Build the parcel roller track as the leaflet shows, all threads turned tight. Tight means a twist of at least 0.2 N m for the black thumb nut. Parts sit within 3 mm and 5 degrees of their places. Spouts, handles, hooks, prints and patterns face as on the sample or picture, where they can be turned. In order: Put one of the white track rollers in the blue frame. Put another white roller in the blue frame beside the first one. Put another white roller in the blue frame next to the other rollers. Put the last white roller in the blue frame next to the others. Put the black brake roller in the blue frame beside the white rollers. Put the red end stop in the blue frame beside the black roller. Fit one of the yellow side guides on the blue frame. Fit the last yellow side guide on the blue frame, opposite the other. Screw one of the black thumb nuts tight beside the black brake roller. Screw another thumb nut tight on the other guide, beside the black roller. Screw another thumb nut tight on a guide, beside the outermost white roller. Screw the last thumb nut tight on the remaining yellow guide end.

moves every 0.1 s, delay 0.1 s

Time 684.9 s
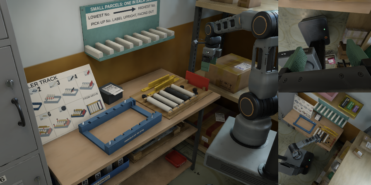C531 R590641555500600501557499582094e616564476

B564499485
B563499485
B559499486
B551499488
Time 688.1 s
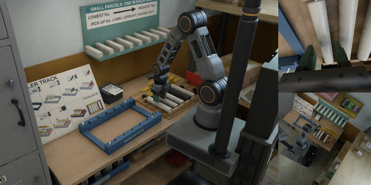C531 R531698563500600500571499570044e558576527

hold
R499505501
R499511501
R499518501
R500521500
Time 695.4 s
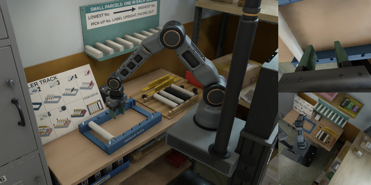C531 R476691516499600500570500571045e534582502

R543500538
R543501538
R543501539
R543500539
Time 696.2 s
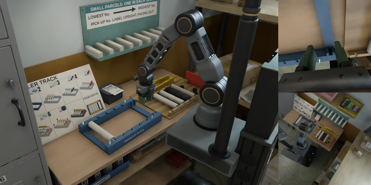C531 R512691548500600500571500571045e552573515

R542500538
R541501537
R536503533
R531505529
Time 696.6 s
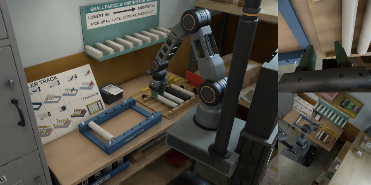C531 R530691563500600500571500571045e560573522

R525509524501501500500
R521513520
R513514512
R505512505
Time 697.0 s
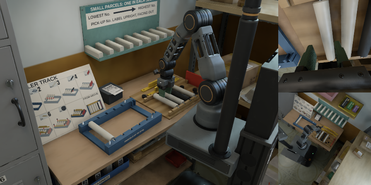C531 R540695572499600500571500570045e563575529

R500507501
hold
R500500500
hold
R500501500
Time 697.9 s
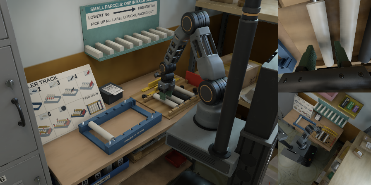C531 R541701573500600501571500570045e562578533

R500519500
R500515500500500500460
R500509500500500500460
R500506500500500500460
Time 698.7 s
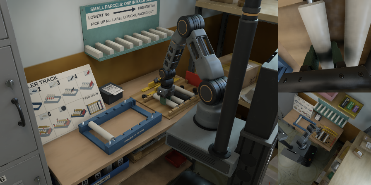C531 R541709573500600500571500570031e558583539

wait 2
R500492500
R500482500
R499469499
R496461496
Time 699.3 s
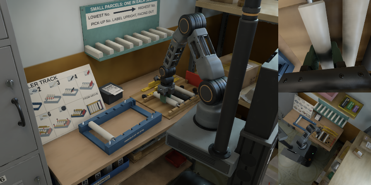C531 R541704573500600501571500570031e560581537

R483464485
R470474474
R461486466
R459494464499499500500
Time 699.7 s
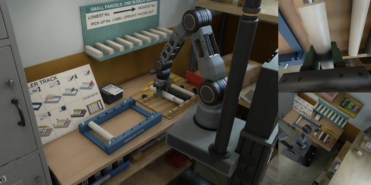C531 R532691565500600501571499570031e562573525

R458499463
R457500463
R457500463
R458501463
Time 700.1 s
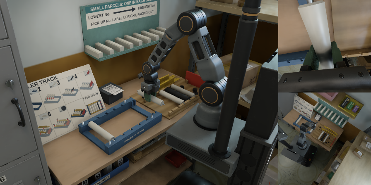C531 R514690550500600500571499571031e555573518

R457501463500499500500
R457501463
R457500463
R457500463
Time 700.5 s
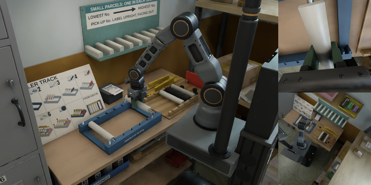C531 R496691535501600501570499571031e547575511

R457500463
R458501463
R460503466500499501500
R463505469
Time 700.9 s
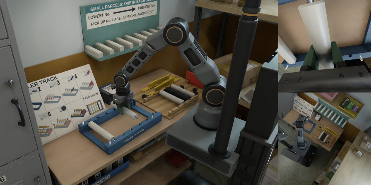C531 R479690520500600501570499571031e538579505

R469508473
R474512478
R481518484
R486522489
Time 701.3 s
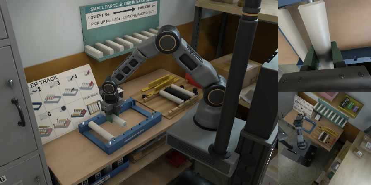C531 R467695509500600501570499572031e529586500

R493520494
R498514498
R500507500
hold
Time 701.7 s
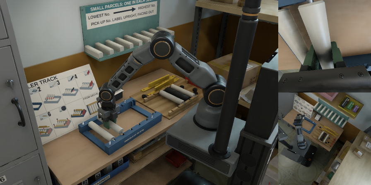C531 R464702507500600501570500572031e524592499

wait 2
R500501501
R499504501
R499505501
R500505500
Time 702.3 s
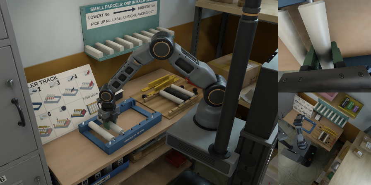C531 R464703507500600501570500572031e523593499

R501505500
R501506500
hold
R500501500
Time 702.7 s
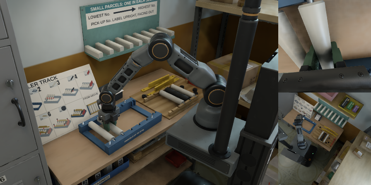C531 R464706507500600501570500572031e522594499

hold
hold
R500500500499500500511
hold
R500500500500500500500
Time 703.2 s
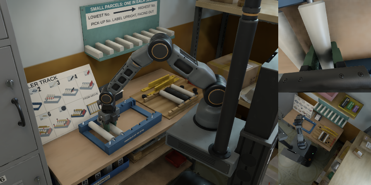C531 R464706507500600500570500572031e522594500

hold
hold
hold
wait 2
R500491500
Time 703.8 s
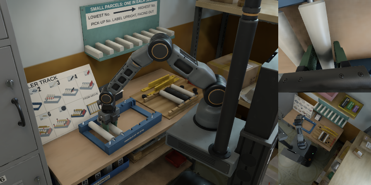C531 R464706507500600500570500572042e522594500

R501481501
R507470506
R514465513500500500503
R527471523
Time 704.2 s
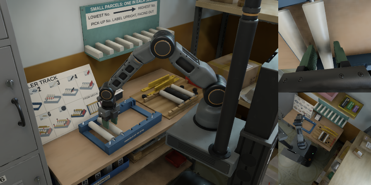C531 R465699508499600500570500572042e526590500

R537483533
R543494538
R543499539500501500500
R544500538
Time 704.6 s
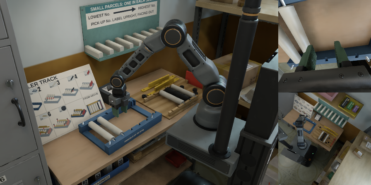C531 R479690520499600500570500572045e537580505

R544500538
R544500538
R543501539
R543501539
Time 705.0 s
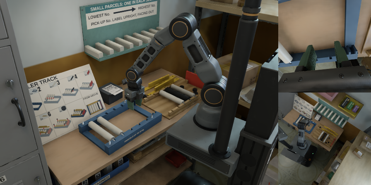C531 R497690536499600500570501571045e546575511

R544500539
R544500538500501499500
R544501539
R543501540
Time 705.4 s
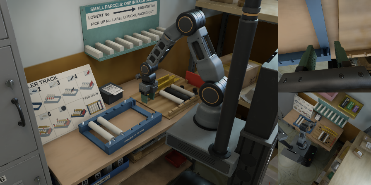C531 R515690551499600500571501571045e555573518

R543500539
R543500538
R541501537
R537503533
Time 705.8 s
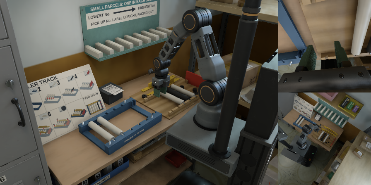C531 R533690567499600500571501571045e563573524

R531505529
R526510524501501499500
R521514520
R513514512
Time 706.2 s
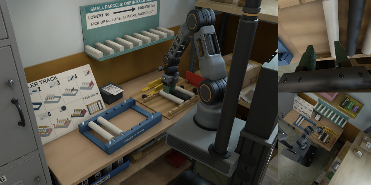C531 R547693579500600500571500570045e567575532

R505512505
R501507501
hold
hold
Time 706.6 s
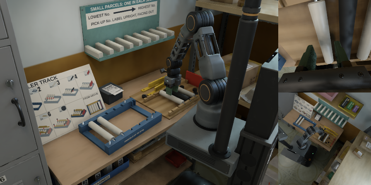C531 R551697582500600500571500570045e568578536

hold
R500506500
R500512500
R500519500
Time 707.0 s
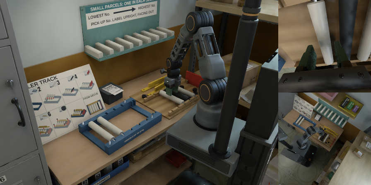C531 R551699582500600500571499570045e567578537

R500521500
R500519500
R500515500500500500460
R500510500500500500460
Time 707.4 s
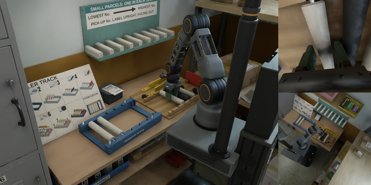C531 R551707582500600500571500570045e565583542

R500506500500500500460
hold
R500501500500500500462
hold
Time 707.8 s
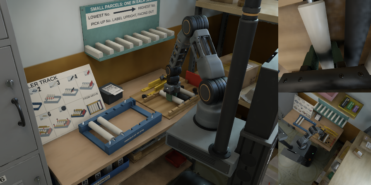C531 R551709582500600500571500570031e565585544

hold
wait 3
R500492500
R500482500
R499469499
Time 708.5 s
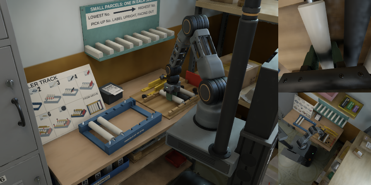C531 R551707582500600500571500570031e565584543

R495461496
R483464485
R469474474
R461486466500499500500
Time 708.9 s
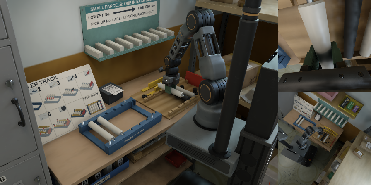C531 R546693578500600501572499570031e567576533

R458494464
R458499463
R457500464
R457500463
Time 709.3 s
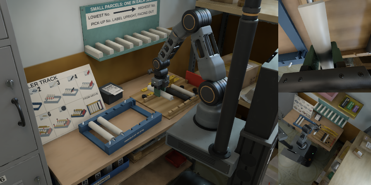C531 R529691564501600501571499570031e561573523

R457500463
R457501463499499501500
R457501463
R457500463
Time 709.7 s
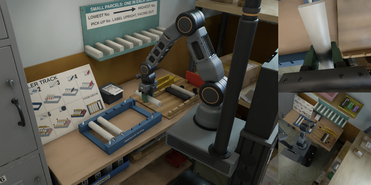C531 R511691548500600500570500571031e553573517

R457500463
R457500463
R457501464500499500500
R460502466
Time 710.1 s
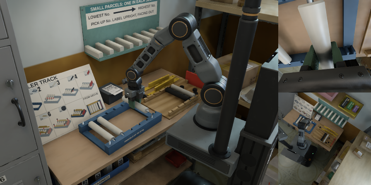C531 R493690533500600500570500571031e545576511

R464505469
R469508474
R474512478
R480518484
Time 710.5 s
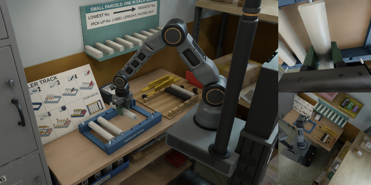C531 R479693521500600501570499572031e536581506

R486522488
R493520494
R497514498
R500507500
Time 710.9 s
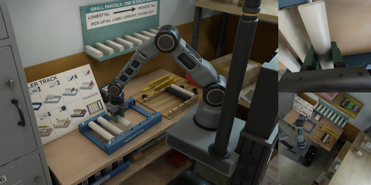C531 R474701517500600500570500572031e529587504

hold
hold
hold
R500502501
R500504501
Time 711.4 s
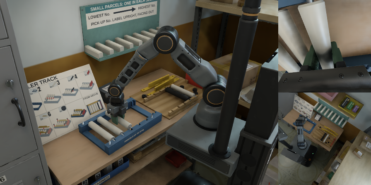C531 R474702517500600500570500572031e528588504

R500506500
R500505500
R500505500
R500505500
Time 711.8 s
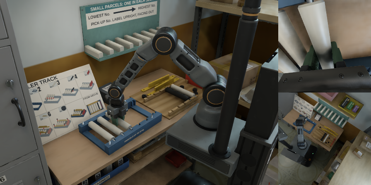C531 R474705517500600500570500572031e527589505

hold
R500501500
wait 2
R500500500500499500511
hold
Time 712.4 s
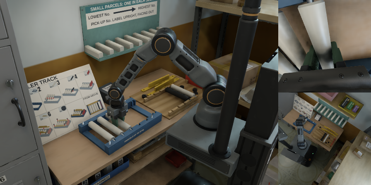C531 R474706517500600500570500572031e526590505

hold
hold
hold
hold
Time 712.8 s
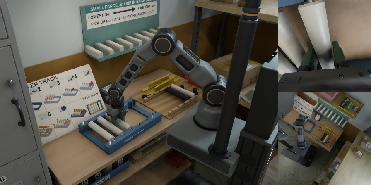C531 R474706517500600500569500572042e526590505

hold
hold
R500492500
R501483501
R505472504
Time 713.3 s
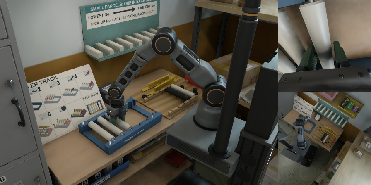C531 R473704517500600500569500572042e527590505

R511466510500500500503
R523471521
R534482530
R540492535500501500500
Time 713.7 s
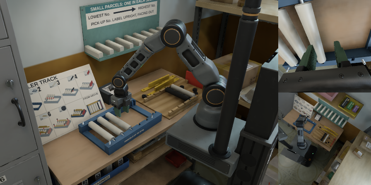C531 R480692523500600500569500572045e535581506

R541497536
R541500537
R541501537
R541501537
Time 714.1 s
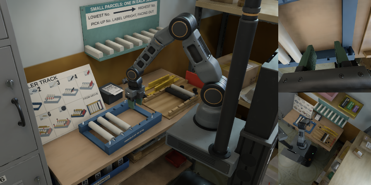C531 R498691538499600500570500572045e545576512

R541500536
R541500537
R542500537
R542501537500501499500
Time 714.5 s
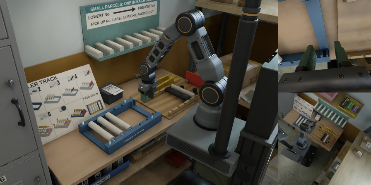C531 R515691553499600500570500572045e553574518

R541500537
R541500537
R541500537501500500500
R541501537
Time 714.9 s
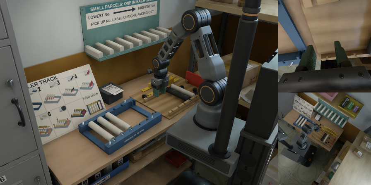C531 R532691568500600500570500571045e561573524

R541501537
R541500537500501499500
R541500537
R539501536
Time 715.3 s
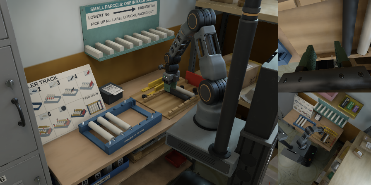C531 R550690583500600500571500570045e568575531

R537502534
R532503530
R528505525
R523510521
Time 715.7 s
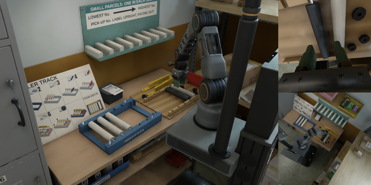C531 R564691596500600500571500570045e574578538

R519513518
R511514511
R504512504
hold
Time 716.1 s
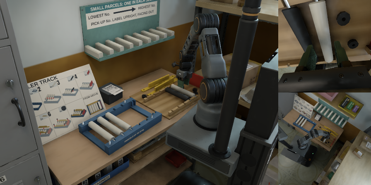C531 R571697602500600500571500570045e577583545

hold
R500500500
hold
R500501500
R500505500
R500511500
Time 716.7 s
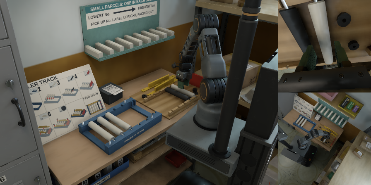C531 R571698602500600500571500570045e577584546

R500518500
R500522500
R500520500
R500515500501500500460
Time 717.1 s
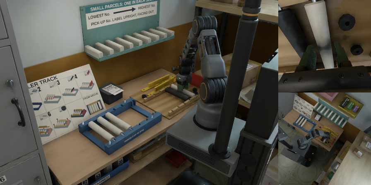C531 R571704601500600500571500570045e577588550

R500509500501500500460
R500506500500500500460
R500503500
R500501500500500500460
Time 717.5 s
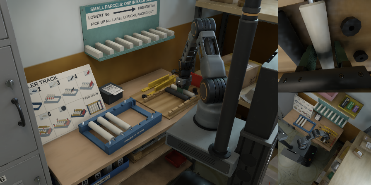C531 R571709601500600500571499570040e576590552

hold
hold
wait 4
R500491500
R500481500
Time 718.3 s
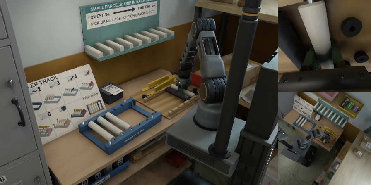C531 R571710601500600500571499570031e576590552

R498468498
R494460495
R482464484
R469475472
